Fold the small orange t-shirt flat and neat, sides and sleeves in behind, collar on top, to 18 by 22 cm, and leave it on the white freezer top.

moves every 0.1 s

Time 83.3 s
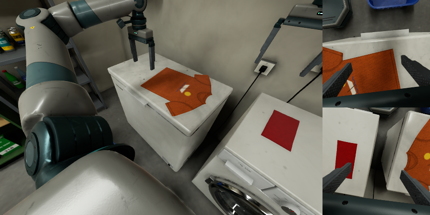C548 R607557344500600500426500568128e607504260 L474583400500600500427500568128e402530357 E542547

R500499498 L500499498
E495490
E485465
E471435
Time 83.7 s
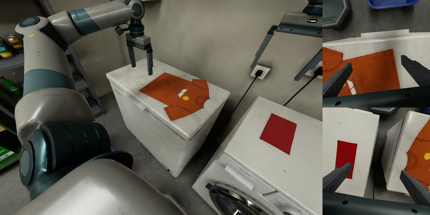C544 R603559347500600500424500565128e606506262 L469584398500600500425500566128e398531353 E541544

E462413
E461412
E471434
L500498499
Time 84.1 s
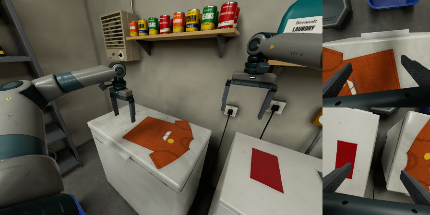C525 R584568359500600500416500554128e599515276 L444593391500600500416500554128e381540336 E532525

hold
hold
hold
hold
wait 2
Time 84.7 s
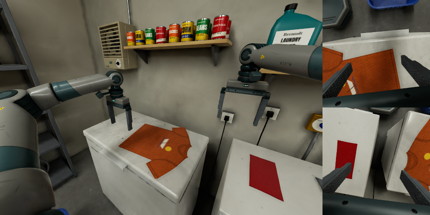C523 R582568360500600500415500553128e598516277 L442594390500600500415500553128e379541334 E532523

B503504505
B510513517
B519526533
B527537547
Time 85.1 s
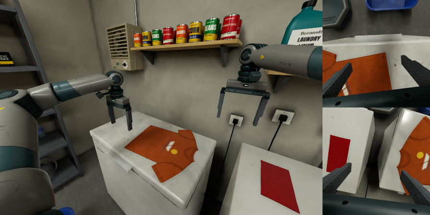C523 R582568361499600501415499553128e599516276 L441593391499600500415499553128e381541336 E532523

B532546558
B535551564
B536552566
B534549562
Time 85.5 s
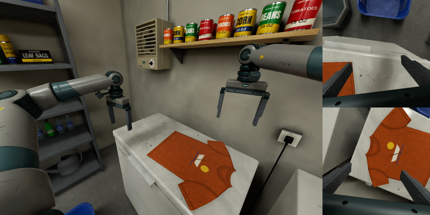C523 R582569360500600499415501552128e601516271 L442594390500600499415500553128e383541333 E532523

B530543555
B523534544
B516522530
hold
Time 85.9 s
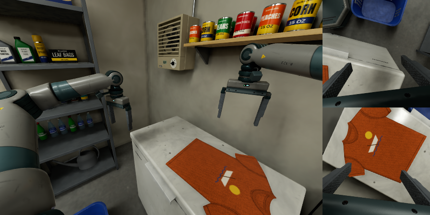C524 R583569359501600499415501553128e600515275 L442594389501600499415501553128e380541332 E532523

L503496495
hold
hold
hold
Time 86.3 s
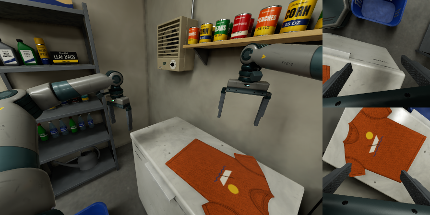C523 R582568360500600500415500553128e598515278 L442593390500600500415500553128e378541335 E532523

hold
hold
hold
hold
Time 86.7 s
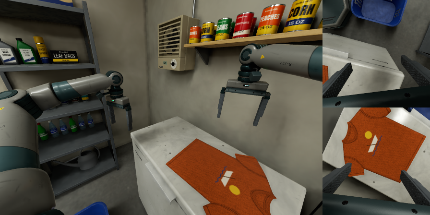C523 R582568360500600500415500553128e599516277 L442594390500600500415500553128e379541334 E532523

hold
hold
hold
hold
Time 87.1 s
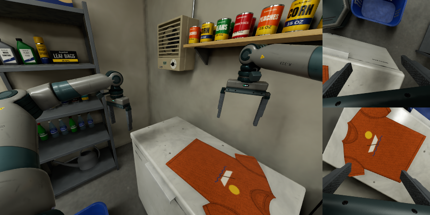C523 R582569360500600500415500553128e598516277 L442594390500600500415500553128e379541334 E532523

E498502
E481514
E454535
E426555
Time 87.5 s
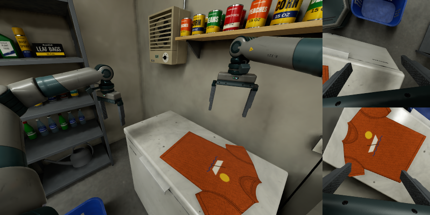C527 R569567368500600500410500544128e593514287 L426592384500600500411500545128e369539322 E526527

E414564
E425556
hold
hold
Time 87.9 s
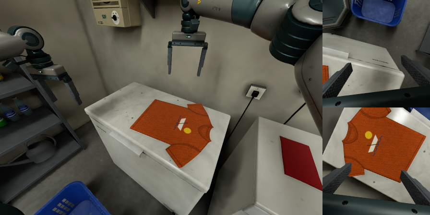C540 R525561383500600500401500517128e571508312 L383586358500600500402500518128e346533282 E510539

hold
hold
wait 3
R503500498500502500500 L504499501500502500500
R506501497500504500494 L508499503500504500494
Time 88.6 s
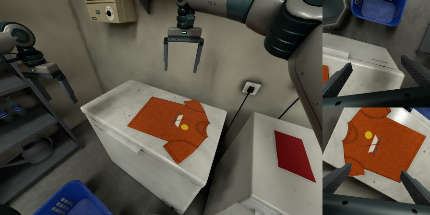C540 R522561383500600500401500516128e569508313 L381586356500600500401500516128e345533280 E509540

R510503497500506500500 L513499506500506500500
R514504496500508500489 L518499508500508500489
R517505496500510500500 L522500511500510500500
R519507495500512500493 L526500514500512500493
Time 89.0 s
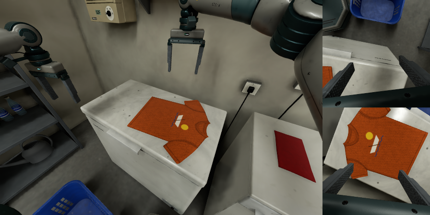C540 R526562383500600500403500524117e573508313 L386586359500600500403500524117e348530284 E509540

R521509495500515500500 L530501517501515500500
R524510495500517500492 L534501520501517500492
R527512494500519501500 L539502522501519500500e525484531
R530514493500521500492 L543502524500521500492
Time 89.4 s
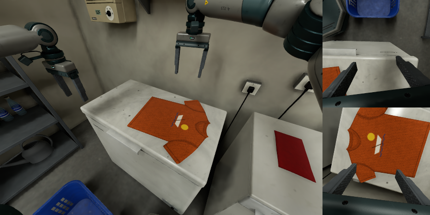C540 R533565381500600500409501541102e581508311 L396587365500600500409500541102e354526292 E509540

R531517493500522500500 L545503525500522500500
R530518493500522500491 L546504526500522500491
R529519494500522500500e524503494 L546505526501522500500
R528520494500523500492e522503494 L546506526501523500492
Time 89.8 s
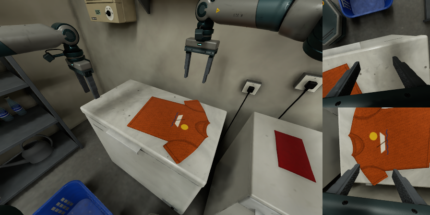C540 R541570380500600500420500560085e590508309 L409588373500600499420500560085e363522303 E509540

R528521494500523500500 L546506526501523500500
R527522493500523500491 L546507526500523499491
R527524494500523500500 L546508526500522499500e540499534
R525525494500523500491 L546508526501522499491
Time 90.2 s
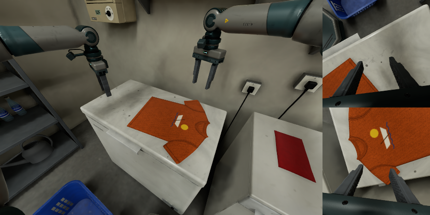C540 R551579378500600500440500580068e597509306 L425591383500600499441501581068e375521314 E509540

R524526495500523500500 L545509526501523500500
R522527494500522500492 L545510526501523500492
R521528495501522500500 L545512525501523500500
R519529495501523500493 L545513525501523500493
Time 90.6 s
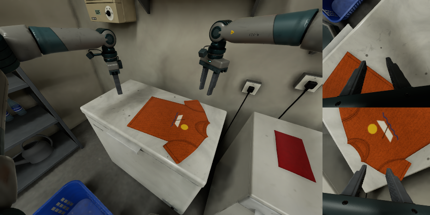C540 R558588377500600500463500593051e603512305 L440594392500600499464501593051e388522324 E509540

R518529496500523500500e511509499 L545515525501523500500e546512528
R517530496500523501500e509510500 L544516525501523500500e548513527
R515531496500523501500 L543518524501522500500e548515525
R514532496500523500500 L542520524501522500500e548519523
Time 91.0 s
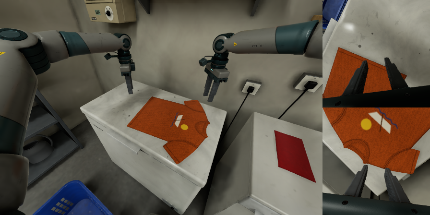C540 R563598376500600500488500599044e607514304 L454600400500600500489500599044e402526332 E509540

R512532496500522500500 L541522523501522500500e548522522
R510532497500522500500 L539524522501522500500e548524520
R508531497500521500500 L536525520501521500500e545525517
R506529498500520500500 L532525517500520499500e543526515
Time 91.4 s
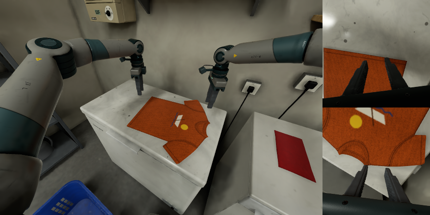C540 R567609375500600500514500599044e609518304 L467608408499600500514500599044e417532339 E509540

R505526497500517500500e504518506 L528524514500518499500e539524511
R503523498501515500500e506521505 L523523511501515500500
R503519498501513500500e506521505 L518521509501513500500
R502515498501511500500 L514519507501511500500
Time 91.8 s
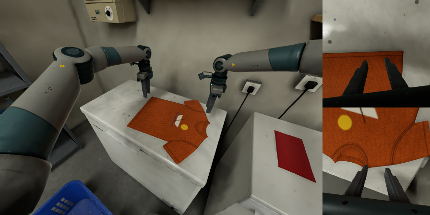C540 R568616374500600500530500595044e611523305 L475615412500600500530501595044e427539342 E509540

R501511498500509500500 L511515505501509500500
R500509499500506500500 L507512503501506500500
R500506499500504500500 L504506501
L501503500500502500500
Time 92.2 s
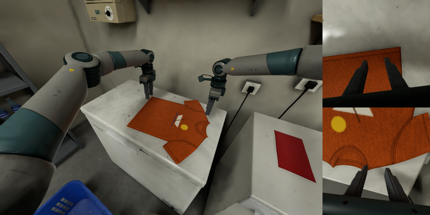C540 R569621374500600500540500592044e612525305 L478621414500600500540500592044e431543343 E509540

L500500499
hold
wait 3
R499498498 L499498498
R499497498 L499498497
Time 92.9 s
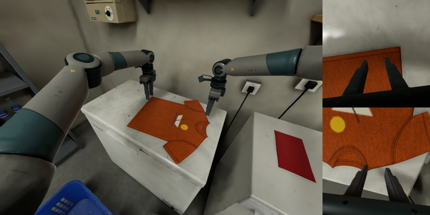C540 R569621374500600500540500591044e612525305 L479621414500600500541500591044e432543343 E509540

hold
hold
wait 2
R499502500 L500501499
R499504501 L500504500
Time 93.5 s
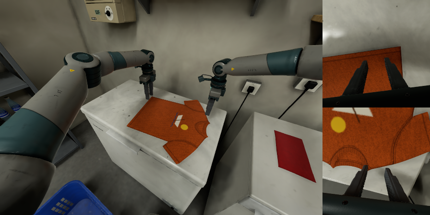C540 R568621374500600500540500591044e612525305 L478621414500600500541500591044e431543343 E509540

R498508502 L500508501
R497512504 L500512502
R496515504 L500515502
R496516504 L500516502
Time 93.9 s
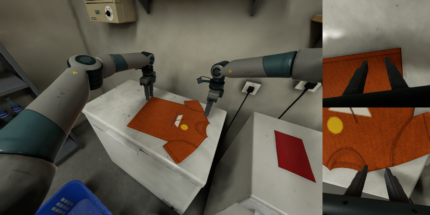C540 R568624376500600500540500591044e610527307 L478624415500600500541500591044e433545343 E509540

R497517503 L500517501
R498517503 L500517501
R498517502 L500516500501499499500
R498516501500500499500 L500516499
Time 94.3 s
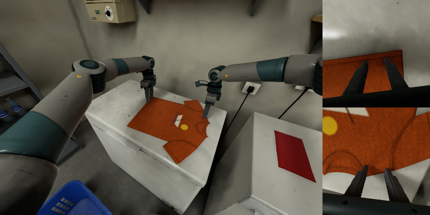C540 R567630377500600500540500591044e609531309 L479630416500600500541500591044e434549343 E509540

R499513501 L499513499
R499510500 L500510499500500500500
hold
hold
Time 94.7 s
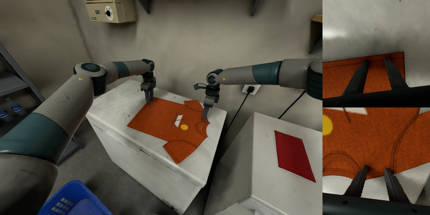C540 R567634377501600500540500591044e608534310 L479634416500600500540500592044e434552344 E509540

L500501498
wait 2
R500501499
R500502499500500500493 L499502498500500500493
hold
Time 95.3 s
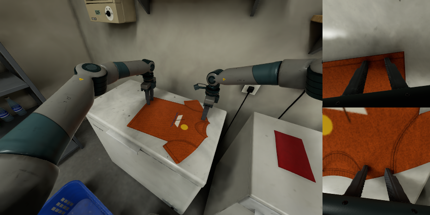C540 R567634378500600500540500591037e608534310 L479634416500600500540500592044e434552344 E509540

L499502498500500500493
hold
R500502499500500500494 L500502499500500500494
hold
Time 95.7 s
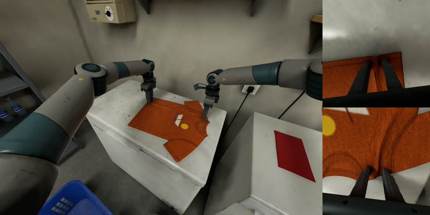C540 R567634378500600500540500591031e608534311 L479634416500600500540500592032e434552344 E509540

R500502499500500500494 L500502499500500500494
hold
R500502499500500500493 L499502498500500500493
hold
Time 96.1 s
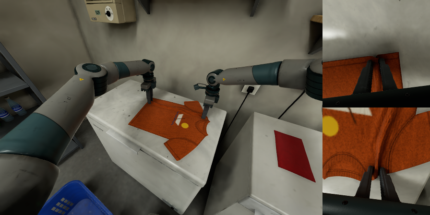C540 R567634378500600500540500591019e608534311 L479634416500600501540499592019e434552344 E509540

R500502499500500500494 L499502498500500500494
hold
R500502499500500500495 L499502499500500500495
hold
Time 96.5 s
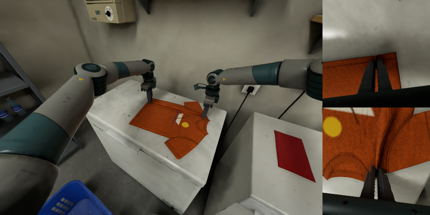C540 R567634378500600500540500591007e608534311 L479634416500600501540499592007e434552344 E509540

R501502499500500500495 L499502499499500500495
hold
hold
hold
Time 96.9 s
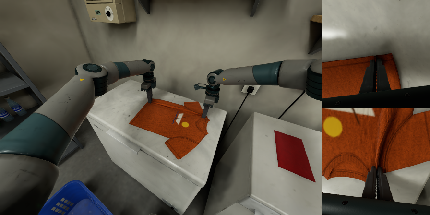C540 R567634378500600500540500591004e608534311 L479634416500600500540500591004e435552344 E509540

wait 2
R500500499 L499500498e505499500
R500494499e495494503 L499494498e504493500
R500486499e496486503 L499486498e504485500
R500475499e496477502 L499475499e504478500
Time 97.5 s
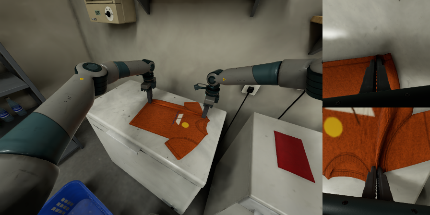C540 R566635377500600500540500591004e608533310 L479634416500600500540500591004e434551343 E509540

R500465498e498473501 L499465498e504473500
R500466497e498474501 L499465498e504474500
R500469498e498476502 L500468498e505477500
R500472499e497477503 L500472498e506478501
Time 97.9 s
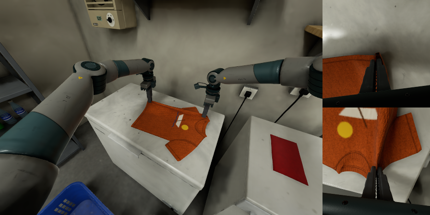C540 R566633377500600500540500591004e608532310 L479632416500600500540500592004e434550344 E509540

R500472500e497476503 L500472499e506476501
R500471499e497475503 L499471499e506475501
R500472498e497475503 L499471498e506475501
R500476498e497478504 L499476498e506479501
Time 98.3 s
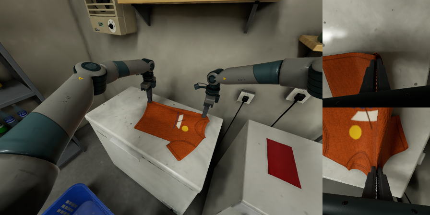C540 R566634377500600500540500591004e608532310 L479633416500600500540500592004e434550343 E509540

L499485498e507487500
R500493499
hold
L500499499
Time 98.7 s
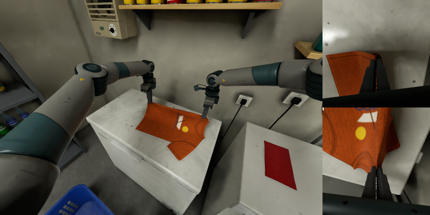C540 R567636377500600500540500591004e608534310 L479635416500600500540500592004e434552344 E509540

hold
hold
hold
hold
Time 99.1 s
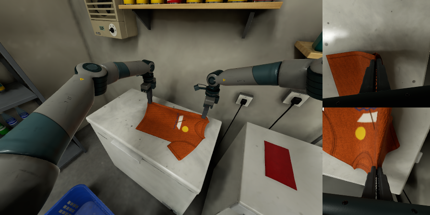C540 R567635377500600500540500591004e608534310 L479635416500600500540500592004e434552343 E509540

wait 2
R499495498501500499500 L500495499502500500500
R498491498502500499500 L500491500503500499500
R498485499504500498500 L500485501504500498500
R498481499505501498500 L499481501505501498500
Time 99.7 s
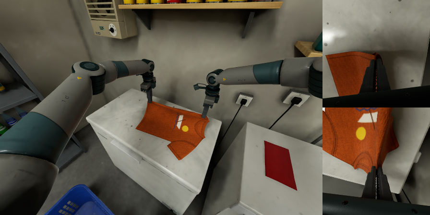C540 R566633377501600502540498591004e608532309 L479633416501600502540498592004e432550343 E509540

R498476500506501497500e502489495 L499476502506501497500
R498472501507501496500e504490494 L499472503508501497500
R497467502509501496500 L500467505509501496500
R497463503510501495500 L499463506510501495500
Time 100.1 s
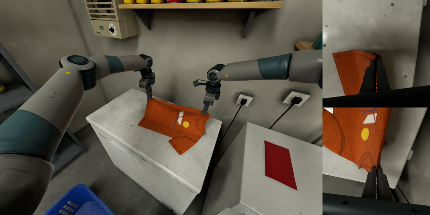C540 R566625378505599509541490591004e610527307 L479625417504599510541489591004e426544342 E509540

R498461503511502495500 L500461507511501494500
R498460503511502495500 L499460508511501494500e480480493
R498460504512502495500 L500460509512502494500
R499461505512501494500 L501461509511502495500
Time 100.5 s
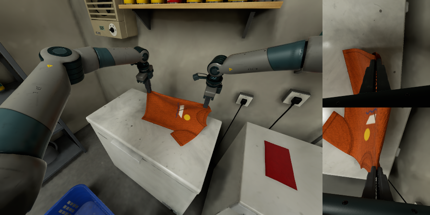C540 R565612379510597522542476587004e610517303 L479612421511597522541476588004e418537339 E509540

R500462506512501494500 L501461510512502495500
R499462506511501494500 L502461511512502495500
R499463507511502494500 L501463511512501494500
R499463507511502494500e490477493 L502463512512501494500e488489494
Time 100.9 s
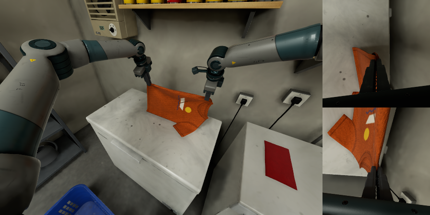C540 R565600382517593534541462583004e608509300 L479600424517592534541462583004e411532337 E509540

R500464508512501494500e489478493 L502463512511501494500e490489494
R501463508512501494500 L503464513511502494500e492490495
R501465508512501494500 L504464513512502494500
R502465509511502494500e494491497 L504465514512502494500
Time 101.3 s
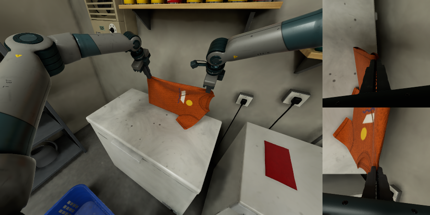C540 R565589385524586545539449577004e605501297 L480589429524586545539449577004e407528335 E509540

R502466510511502494500e498498500 L504466514512501494500
R502468511511502494500 L504467514511501494500
R503470510511501494500 L504470514511501495500
R503473509510501495500 L504473513510501495500
